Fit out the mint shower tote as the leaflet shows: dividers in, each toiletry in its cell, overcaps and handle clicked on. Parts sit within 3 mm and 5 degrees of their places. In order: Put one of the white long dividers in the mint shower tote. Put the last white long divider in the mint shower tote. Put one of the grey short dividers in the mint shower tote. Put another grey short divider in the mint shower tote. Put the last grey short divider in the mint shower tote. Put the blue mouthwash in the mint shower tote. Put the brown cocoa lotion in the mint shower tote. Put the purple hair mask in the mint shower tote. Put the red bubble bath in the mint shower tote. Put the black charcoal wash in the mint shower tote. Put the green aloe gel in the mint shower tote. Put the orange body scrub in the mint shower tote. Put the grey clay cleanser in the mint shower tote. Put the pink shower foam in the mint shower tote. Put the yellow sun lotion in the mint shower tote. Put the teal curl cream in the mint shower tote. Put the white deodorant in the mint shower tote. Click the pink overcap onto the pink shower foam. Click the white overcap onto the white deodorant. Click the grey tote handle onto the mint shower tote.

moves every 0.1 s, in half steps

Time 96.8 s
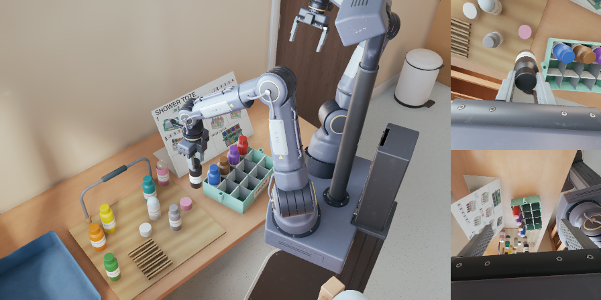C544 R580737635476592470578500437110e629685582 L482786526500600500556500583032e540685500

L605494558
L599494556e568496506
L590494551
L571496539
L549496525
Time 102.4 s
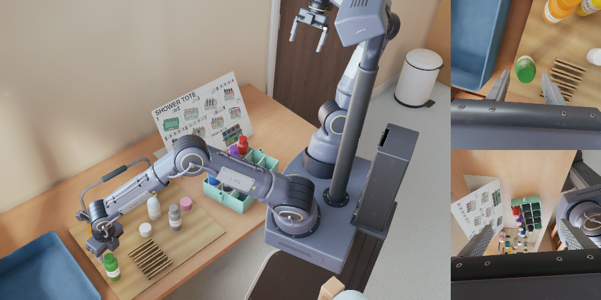C544 R580737634476592470578500437110e629685582 L411819453488599508557500582051e483720469

L501554498500500500468
L502528501
L502508501
hold
hold
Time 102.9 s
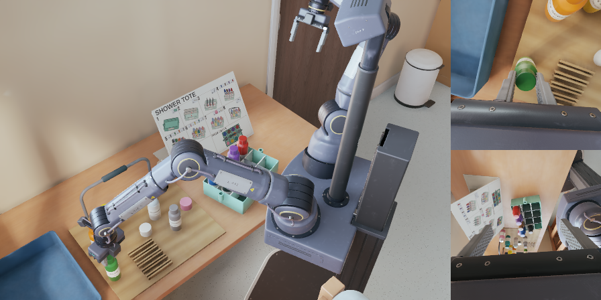C544 R580737634476592470578500437110e629685582 L411824454488599508557500582031e481724469

hold
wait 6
L502468501
L506434502
L516404514e535440516
L534394530e549428525
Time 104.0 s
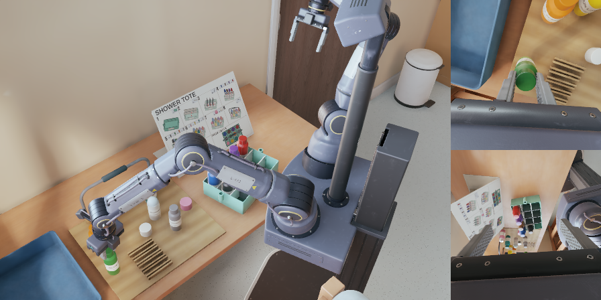C544 R580737634476592470578500437110e629685582 L412813455488599508557500582030e485716470

L555404550e562418529
L575426567e574418531
L587448580e578424532
L594466586e578436532
L595474588
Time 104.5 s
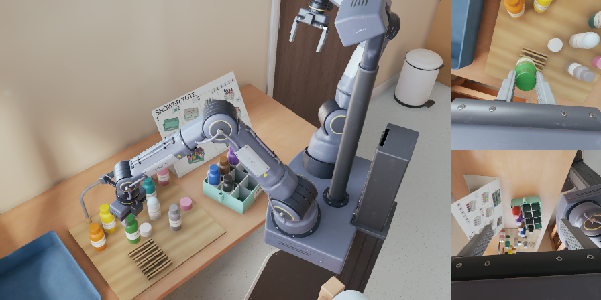C544 R580737635476592470578500437110e629685582 L432795474487599508557500582030e505695478

L594478586
L596476587
L597476587
L595478588e577470521
L595480588e577476523
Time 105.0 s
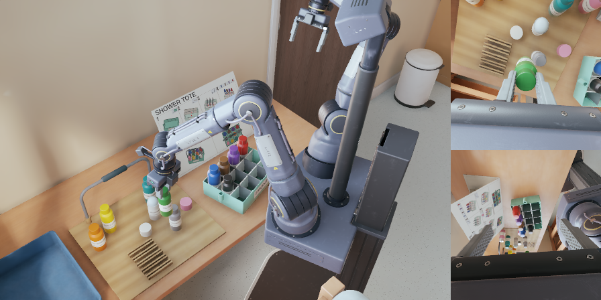C544 R580737635476592470578500437110e629685582 L457789497487599508557500582030e526684483

L594480586
L594480586
L596482587
L594482586
L592482585e570498525
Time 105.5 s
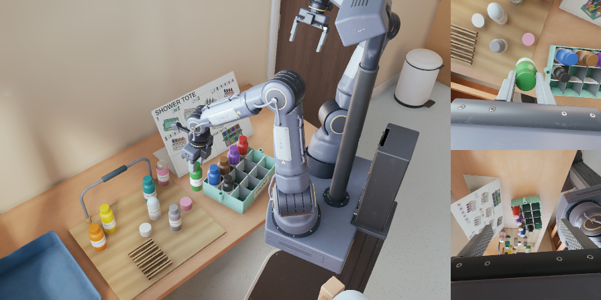C544 R580737635476592470578500437110e629685582 L482784522487599508556500583030e545680488

L594484584
L594486586
L596488587
L590496583
L585504575e553518537
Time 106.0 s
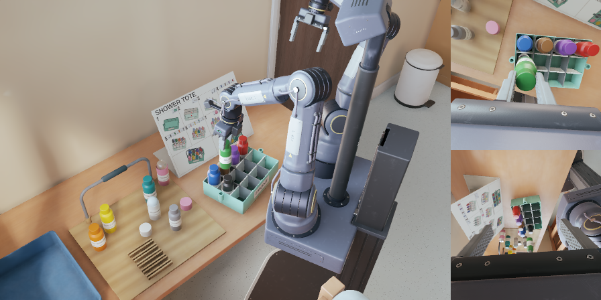C544 R580737635476592470578500437110e629685582 L507781546488599508557501582030e563682496

L558514553
L536522531
L515516513
hold
hold
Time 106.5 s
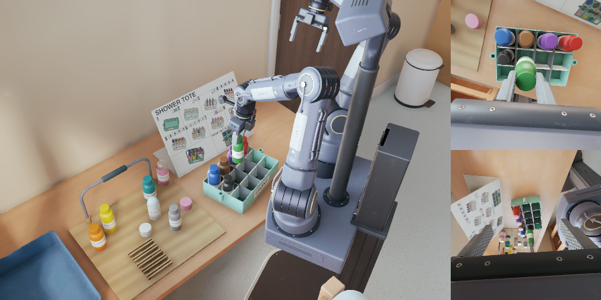C544 R580737635476592470578500437110e629685582 L516785554488599508557500582030e568685502

hold
hold
hold
L499498496
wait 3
L501526498
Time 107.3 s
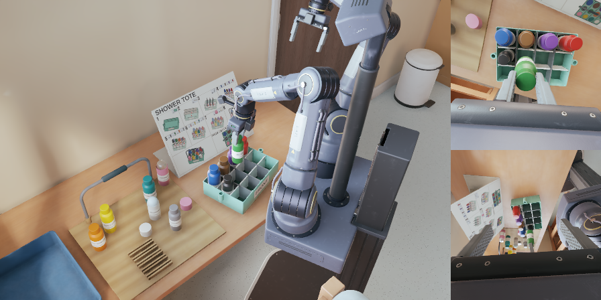C544 R580737635476592470578500437110e629685582 L516786554488599508557500582030e568685501

L501556498
L501580498
L501592498
L501598498
L499598496
